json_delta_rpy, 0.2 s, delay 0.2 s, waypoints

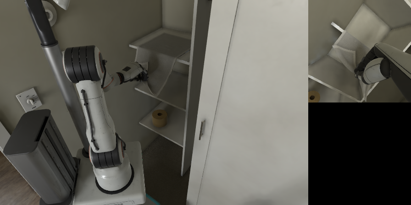R 222 557 1129, 43 43 -79, 56 56 61, 0, tips 20 59 176, 28 71 178, 4 74 178, -18 69 173, -40 73 156. Camera 206 -502 1798, 7 77 -64, 99 -13 -4

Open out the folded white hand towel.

{"arm": {"position": {"x": 32.8, "y": 32.6, "z": -48.7}, "rotation": {"roll": 0.1, "pitch": 0.0, "yaw": -0.1}, "thumb": {"thumb_x": 5.9, "thumb_y": 34.4, "thumb_z": -15.7}, "index": {"index_x": -0.5, "index_y": -20.3, "index_z": -9.4}, "middle": {"middle_x": 1.5, "middle_y": -10.8, "middle_z": -5.7}, "little": {"little_x": 0.1, "little_y": 1.0, "little_z": 0.0}}}
